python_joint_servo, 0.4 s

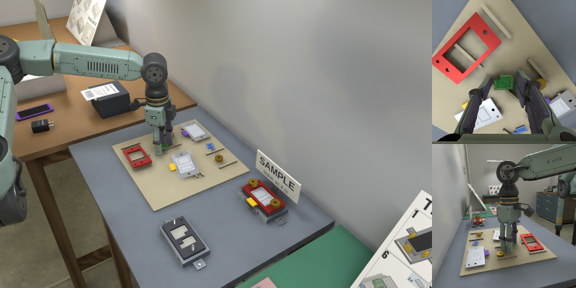R joints -64 111 95 106 70 79 -159, 700 88 25, 0 0 -100, 86 50 0, 49. Torso joints 579. Base. Camera 165 -621 673, 59 54 -59, 68 -73 1
arm.servo_j([-1.121, 1.945, 1.662, 1.854, 1.229, 1.386, -2.781])
arm.gripper.move(0.049)
torso.move(0.579)
base.move(0.000, 0.000, 0.000)

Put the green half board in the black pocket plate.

arm.servo_j([-1.120, 1.943, 1.665, 1.855, 1.232, 1.384, -2.782])
arm.gripper.move(0.031)
